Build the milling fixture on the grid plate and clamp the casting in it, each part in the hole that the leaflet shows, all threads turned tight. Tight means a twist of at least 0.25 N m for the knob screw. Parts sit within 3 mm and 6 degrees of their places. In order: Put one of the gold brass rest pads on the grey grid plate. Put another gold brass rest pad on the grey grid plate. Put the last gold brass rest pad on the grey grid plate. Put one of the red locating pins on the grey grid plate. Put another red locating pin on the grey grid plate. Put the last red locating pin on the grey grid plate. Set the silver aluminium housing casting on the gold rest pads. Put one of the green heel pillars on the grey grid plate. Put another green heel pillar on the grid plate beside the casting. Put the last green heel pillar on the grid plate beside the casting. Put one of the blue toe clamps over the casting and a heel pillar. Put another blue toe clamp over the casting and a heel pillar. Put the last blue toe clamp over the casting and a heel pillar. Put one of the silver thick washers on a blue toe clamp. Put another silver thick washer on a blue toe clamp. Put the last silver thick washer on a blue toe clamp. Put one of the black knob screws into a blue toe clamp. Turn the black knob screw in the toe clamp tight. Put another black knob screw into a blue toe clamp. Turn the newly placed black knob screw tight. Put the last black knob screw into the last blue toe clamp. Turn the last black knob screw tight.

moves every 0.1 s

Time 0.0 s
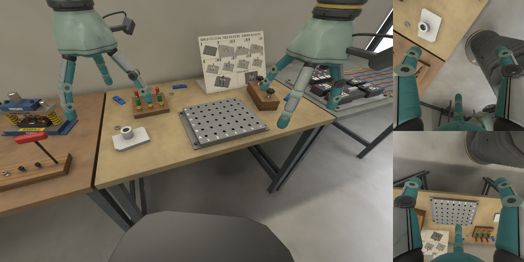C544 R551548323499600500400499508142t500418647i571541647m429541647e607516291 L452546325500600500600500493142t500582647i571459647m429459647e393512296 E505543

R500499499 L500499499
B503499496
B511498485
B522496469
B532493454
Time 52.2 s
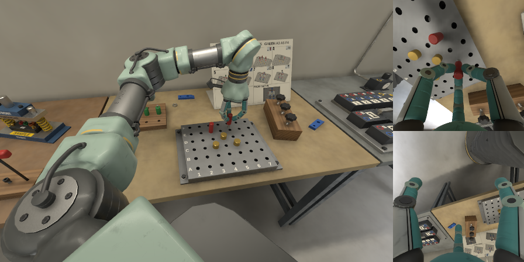C544 R597548275499600500424499565142t500418647i571541647m429541647e623515216 L530596370500600500487500599013t500515646i513493646m488493646e462548358 E541543

Lt500491496i489506494m510506495
L502500498
hold
L500499499
hold
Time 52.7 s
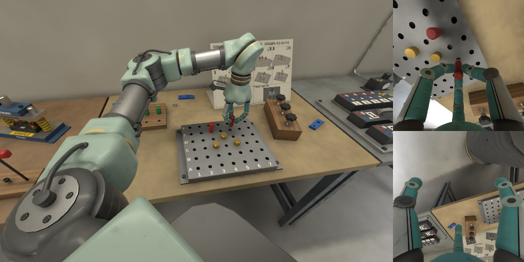C544 R597548275500600500424499565142t500418647i571541647m429541647e624515216 L533597369500600500487500599013t500515646i513493646m488493646e464549358 E541543

Lt500493497i491507495m509505495
hold
hold
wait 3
L499498499i491505495m508505496
hold
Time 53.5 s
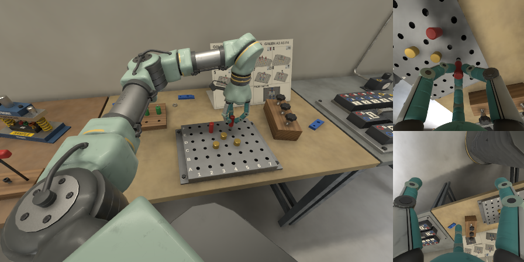C544 R597548275499600500424499565142t500418647i571541647m429541647e623515216 L533597369500600500487500599013t500515646i513493646m488493646e464549358 E541543

hold
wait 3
L499499499
L499500499501500500500
L499501499
L499503498
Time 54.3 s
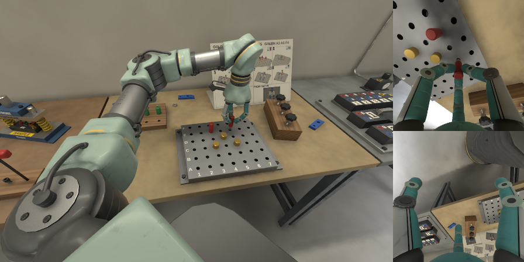C544 R597548275499600500424499565142t500418647i571541647m429541647e624515216 L532598369500600501487499599013t500515646i513493646m488493646e463549358 E541543

L499504498
L499505499
L500505499
hold
hold
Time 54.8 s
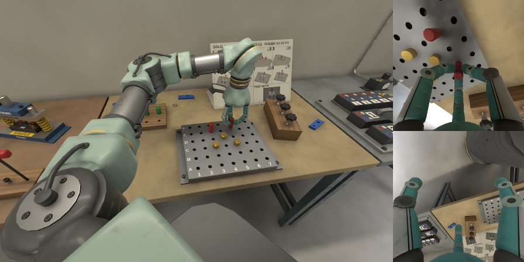C544 R597548275499600500424499565142t500418647i571541647m429541647e624515216 L532600369500600501487499599013t500515646i513493645m488493646e463551358 E541543

hold
L499501499t500488494i485510491m515508491
L499504499t500479488i476515482m525514482
L499506499t500476485i472518477m529516477
L499507499m528516478
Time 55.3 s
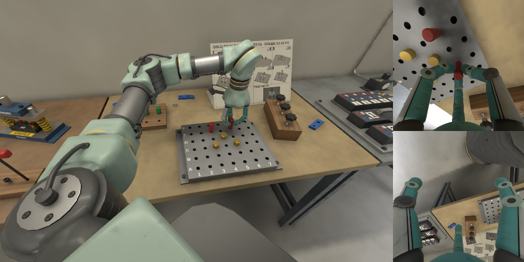C544 R597548275499600500424499565142t500418647i571541647m429541647e624515216 L532601369500600501487499599011t500514645i512493645m489494645e463551358 E541543

L499507499
L499508499500500500500m527516479
L499509499
L499508499
L499506499
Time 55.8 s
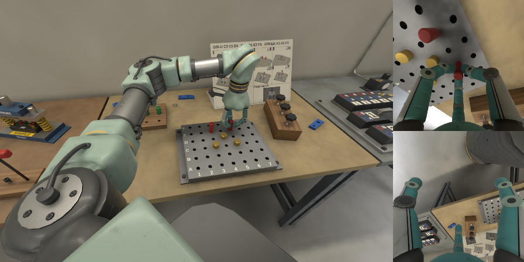C544 R597548275499600500424499565142t500418647i571541647m429541647e624515216 L533603369501600501487499599011t500514645i512493645m489494645e463553358 E541543

L499504499t500484492i480512487m519511488
L499502499t500496499i495503498m505503498
L499500499t500501500i501500500m499500500
L499499499t500502500i502499500m498499500
Lt500502500i502499500
hold
Lt500501500
hold
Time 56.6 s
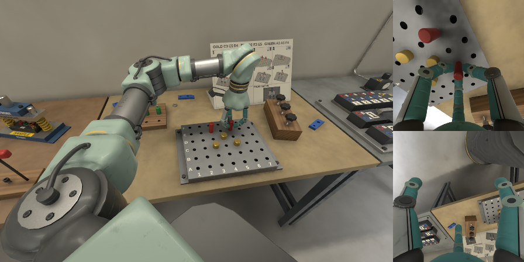C544 R597548275499600500424499565142t500418647i571541647m429541647e623515216 L532603369500600501487499599018t500517646i515491645m486492645e463553358 E541543

Lt500500499m500499499
L499494499
L499487499
L498473499
L497458499m500501500
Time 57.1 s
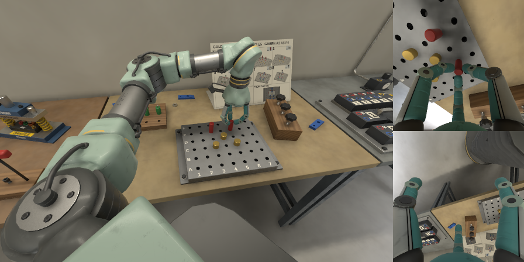C544 R597548275499600500424499565142t500418647i571541647m429541647e623515216 L532597369500600501487499599018t500517645i515491645m486491645e463550358 E541543

L491446501
L483441502t500502501i501499500m498499501
L469450505i502499501m497498502
L454465508t500503501
L443484511t500502501i502499501
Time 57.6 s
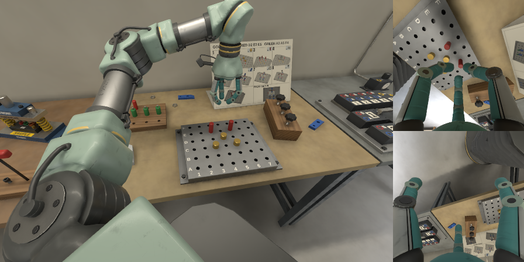C544 R597548275499600500424499565142t500418647i571541647m429541647e623515216 L519576371500600501487499599022t500519646i517491646m483490646e455536356 E541543

L439498514
L438506516
L439509518
L440509520m499500500
L441509521
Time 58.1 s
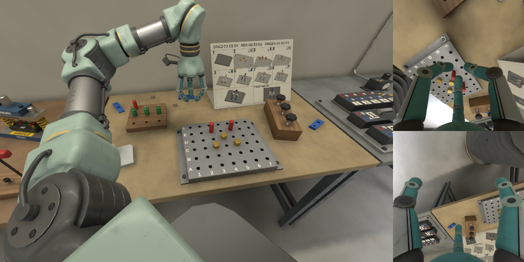C544 R597548275499600500424499565142t500418647i571541647m429541647e624515216 L491579379501600501487499599024t500520647i517490646m483490647e431539351 E541543

L441509522
L441510522
L441510523
L441510523
L442510523500500501500
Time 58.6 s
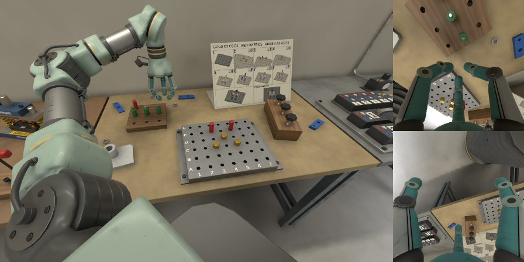C544 R597548275500600500424500565142t500418647i571541647m429541647e624515216 L463585390501600500487500599024t500520647i518490646m482490647e414544344 E541543

L442510523
L442510523
L442510523500500500500
L444511523
L447512521
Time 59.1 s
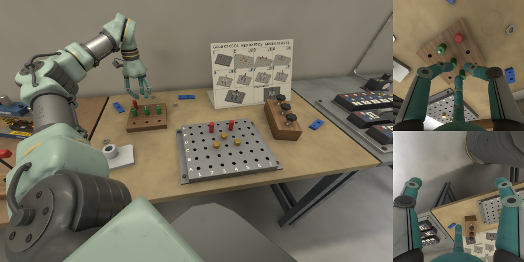C544 R597548275500600500424500565142t500418647i571541647m429541647e624515216 L436591402501600500487501599024t500520647i518490646m482490647e407548339 E541543

L457513517
L471512511
L486508505
hold
L499499499
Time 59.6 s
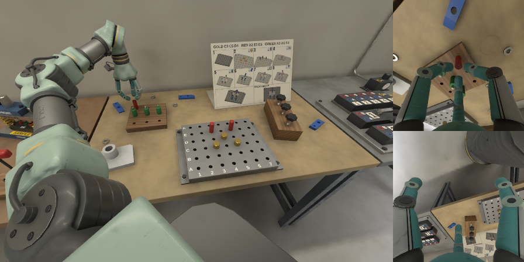C544 R597548275500600500424500565142t500418647i571541647m429541647e624516216 L426595406501600500487500599024t500520647i518490646m482490647e406549339 E541543

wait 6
L501498498
hold
hold
hold
L501502498
L501507498
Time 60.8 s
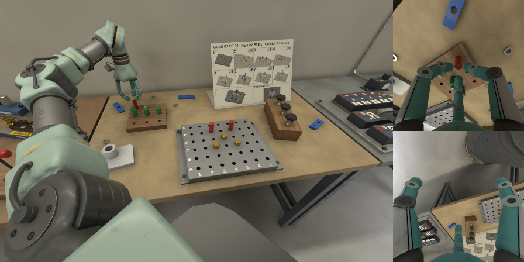C544 R597548275500600500424500565142t500418647i571541647m429541647e624516216 L426596406500600500487500599024t500520647i518490646m482490647e406549339 E541543

L501513498
L500517498
L500515498
L500510498t500496500i497502500m504502500
L501505499t500495500i496502500
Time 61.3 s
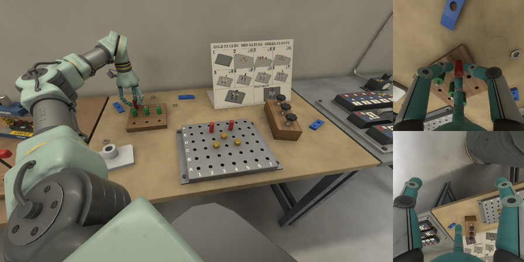C544 R597548275500600500424500565142t500418647i571541647m429541647e624515216 L426603405500600500487500599021t500518647i517491647m484491647e405551338 E541543

Li496502500m504502500
Lt500494497i492504496m508504496
Lt500491496i489507494m511506494
Lt500496498i494504497m505503497
Lt500495498i493505497m506503497
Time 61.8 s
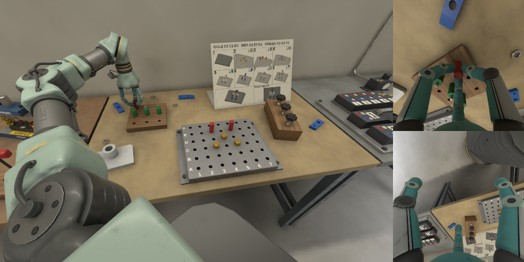C544 R597548275500600500424500565142t500418647i571541647m429541647e624515216 L426604406500600500487500599014t500515646i513492646m488493645e405552338 E541543

L500498498t500494497i492506495m507504496
L500497498i492506495
L500493498m507504497
L500486498
L501476498
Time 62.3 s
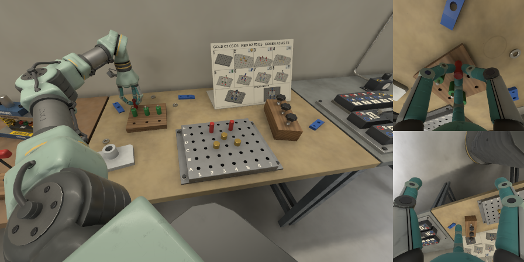C544 R597548275500600500424500565142t500418647i571541647m429541647e624515215 L426601405500600500487500599013t500515646i513492646m488493645e405551338 E541543

L503466497
L511456492t500493496i491506495m508504495
L520451485t500492496i490507494m509505494
L532457477t500491496i489508494m511506494
L540467471t500489495i486509492m512507493
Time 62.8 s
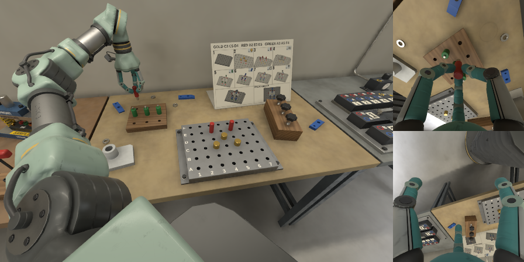C544 R597548275500600500424500565142t500418647i571541647m429541647e624516216 L433584401501600500487500599013t500515646i513493646m488494645e406546339 E541543

L547480467t500488494i485510491m513507492
L550490465
L551498464m513507493
L550503464e509497506
L550507464
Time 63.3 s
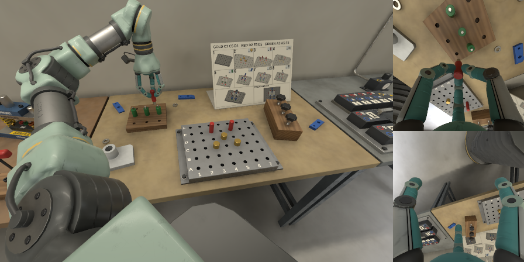C544 R597548275500600500424500565142t500418647i571541647m429541647e624515216 L458581385500600500487500599012t500515646i513493645m489494645e408545340 E541543

L550509465i487509492m512507493
L550511465
L550511465
L550512465t500489495m511506493
L550512465
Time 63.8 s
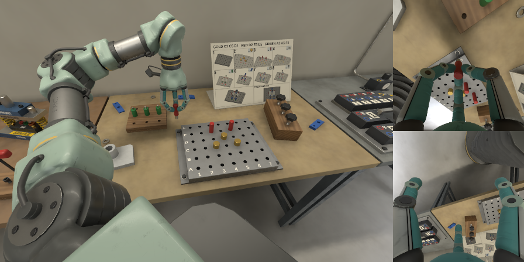C544 R597548275500600500424500565142t500418647i571541647m429541647e624515216 L482587369500600500487500599012t500515646i513493645m489494645e416545345 E541543

L549512465
L548512465
L546513467
L541515471
L528515480
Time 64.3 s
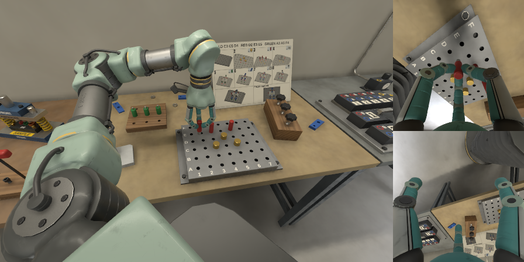C544 R597548275500600500424500565142t500418647i571541647m429541647e624515216 L503594355500600500487500599012t500515646i513493645m489494645e432547353 E541543

L514513489
L504508496
Li488510492m511506494
hold
hold
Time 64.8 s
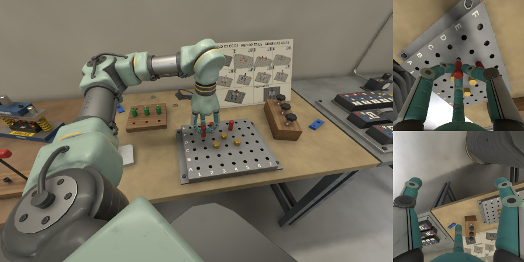C544 R597548275500600500424500565142t500418647i571541647m429541647e624515216 L505597354500600500487500599012t500515646i513493645m489494645e436549354 E541543

hold
hold
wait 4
Lm510506495
L500499499
hold
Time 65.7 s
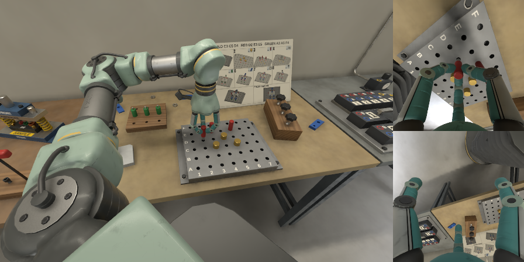C544 R597548275499600500424500565142t500418647i571541647m429541647e624515216 L505597354500600500487500599012t500515646i513493645m489494645e436549354 E541543

hold
Lt500490495i489509493
Lm509505495
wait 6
L499499499
L499501498500500499500
L499503498
L500504498
L500505499
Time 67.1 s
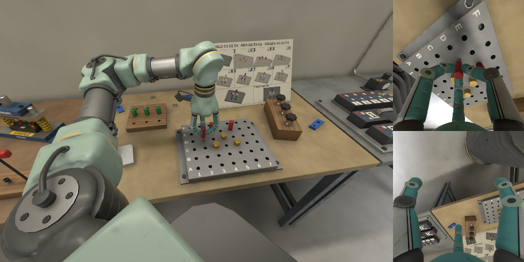C544 R597548275500600500424500565142t500418647i571541647m429541647e624515216 L505599353501600500487500599012t500515646i513493645m489494645e435550354 E541543

L500505499
hold
hold
hold
L499501499t500485492i483513489m515509491
L499504499t500477486i474518479m524515482
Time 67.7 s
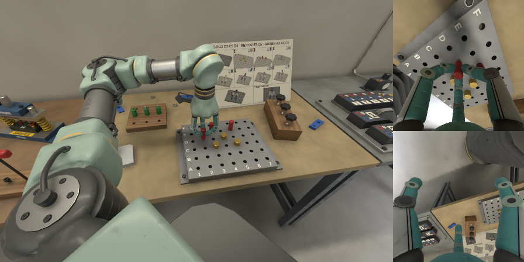C544 R597548275500600500424499565142t500418647i571541647m429541647e624515216 L505600354501600500487500599012t500515646i513493645m489494645e435551354 E541543

L500506499t500476485i472519477m526515480
L500507499
L500508499m525515481
L499508499
L499509499
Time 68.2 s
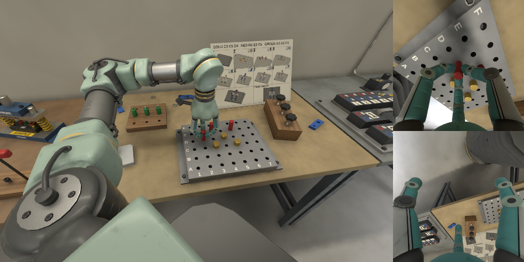C544 R597548275500600500424499565142t500418647i571541647m429541647e624515216 L505602354501600500487500599011t500514645i513493645m490494645e435553354 E541543

L499508499
hold
Lt500483491i480514486m518511488
L499502499t500495498i494504497m506503497
L499500499t500501500i501500500m499500500
L499499499t500502500i502499500m498499500
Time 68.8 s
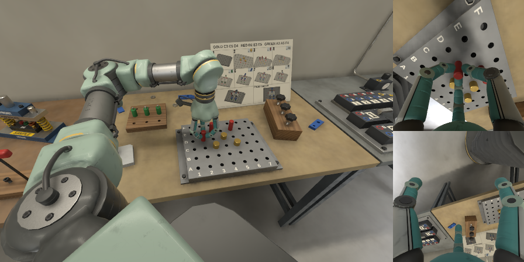C544 R597548275499600500424499565142t500418647i571541647m429541647e624515216 L505603354501600500487500599014t500516646i514492645m488493645e435553354 E541543

Lt500502500
hold
hold
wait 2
L500491499
L499482499t500503500i503498500m496498500
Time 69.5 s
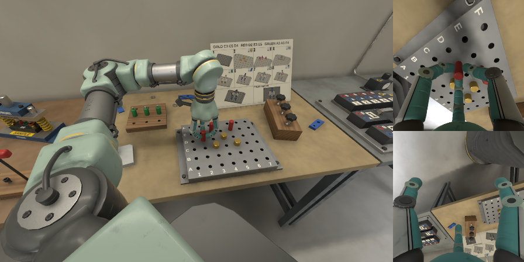C544 R597548275500600500424500565142t500418647i571541647m429541647e624515216 L505603354501600500487500599017t500517646i515492645m487493645e434553354 E541543

L495467498501499500500t500513501i511493501m486491501
L488456497t500515501i513492501m483490501
L474452494500497500500i511493501m488493501
L460458491500496500500t500506500
L447472490500496500500
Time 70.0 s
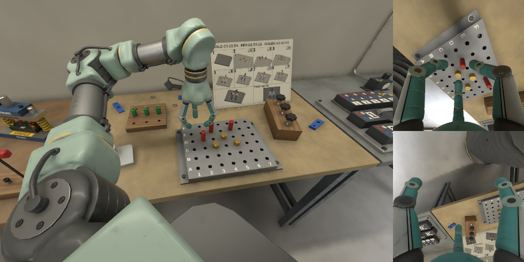C544 R597548275499600500424499565142t500418647i571541647m429541647e623515216 L499587353501600500484500599048t500532647i527484646m472484646e428544351 E541543

L440485489500496501500
L437497488499496501500
L437505488499496501500
L438511488500496501500
L439513488500496501500
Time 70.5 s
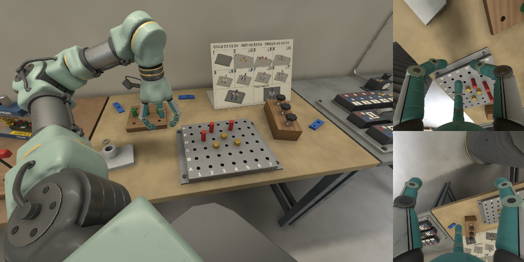C544 R597548275499600500424499565142t500418647i571541647m429541647e624515216 L471583348501600500478500597051t500534646i529483646m471483646e403549336 E541543

L439515488500496501500
L439515488500496501500
L439516488500496501500
L440516488500496501500e463511442
L443517489500496501500e467504440
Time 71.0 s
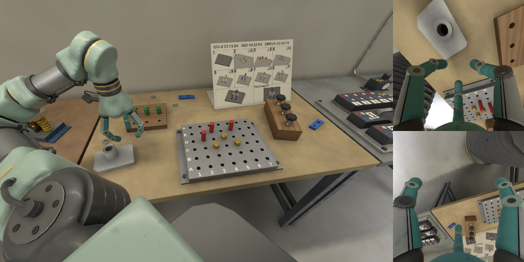C544 R597548275499600500424499565142t500418647i571541647m429541647e624516216 L440592342501600500471500596051t500534646i529483646m471483646e382560311 E541543

L448517490500496501500e474504445
L462516493e484504460
L476513495500498500500e492507476
L490507498e498502491
hold
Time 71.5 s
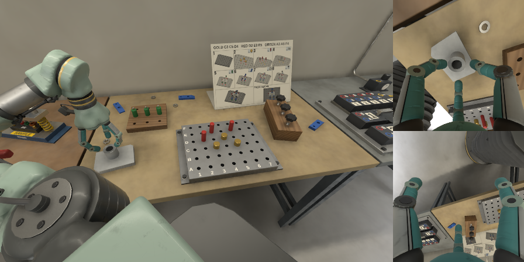C544 R598548276500600500424500565142t500418647i571541647m429541647e624516216 L424599339501600500467501594051t500534646i529483646m471483646e375562294 E541543

hold
hold
L500499498
hold
hold
hold
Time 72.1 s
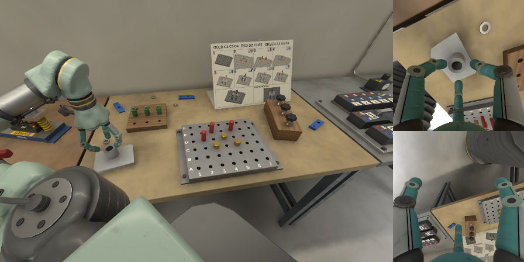C544 R597548276500600500424500565142t500418647i571541647m429541647e624516216 L423600339500600500467500594051t500534646i529483646m471483646e374562293 E541543

L500502497
L500507496
L499514496
L499518497
L500517497
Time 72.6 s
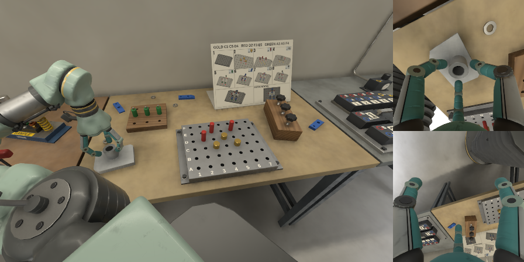C544 R597548276500600500424500565142t500418647i571541647m429541647e624516216 L423604338500600500467501594051t500534646i529483646m471483646e374564292 E541543

L500512498t500496500i497502500m503502500
L500506499t500488500i490506500m510505500
L500502499m510505500
Lt500497499i496502499m503502499
Lt500491495i488507494m512508494
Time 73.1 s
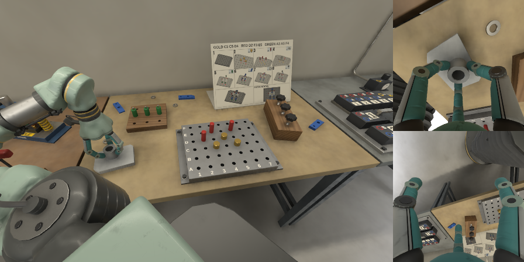C544 R597548276500600500424500565142t500418647i571541647m429541647e624516216 L423608338500600500467500594038t500527647i523487647m476486647e374565291 E541543

Lt500481490i476514486m524515486
Lt500475487i470517480m530518480
Li471517481m529518481
L500497499i472516482
L500491499
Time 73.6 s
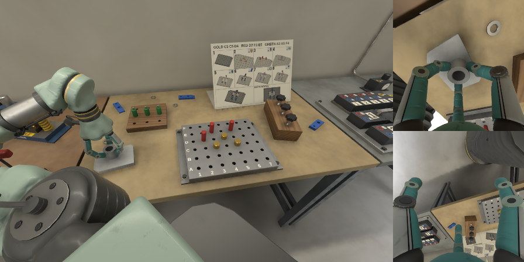C544 R597548276500600500424500565142t500418647i571541647m429541647e624516216 L423608338500600500467500594035t500525645i521488645m477487645e374565290 E541543

L501483499500501500500t500477489
L503467499500504500500e502487511
L506453499500510500500
L512440499500520500500
L519437500500530500500e510456526
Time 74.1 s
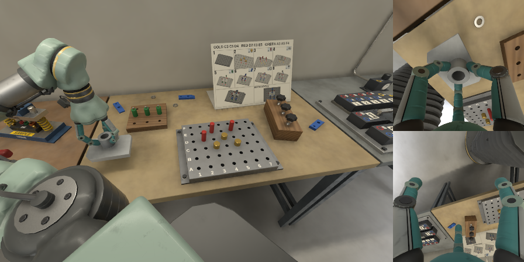C544 R598548275500600500424500565142t500418647i571541647m429541647e625516216 L426590338500600500483500599035t500525645i521487645m477486645e375558295 E541543

L527439501500536500500e514457532
L532444502500538500500e518463536
L532453502500534500500
L530463502500529500500
L528470501500525499500
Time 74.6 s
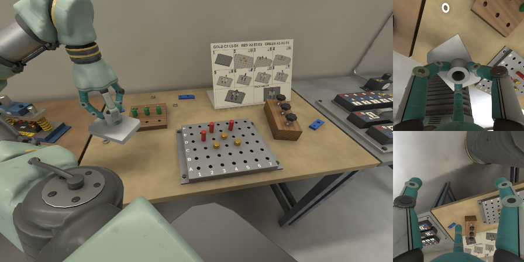C544 R597548275500600500424500565142t500418647i571541647m429541647e624515216 L439569340499600500536501593035t500525645i521488645m477486645e383542310 E541543

L526475501500522499500
L523479500500519499500
L521483500500516499500
L520484500500515499500
L519484500501515500500
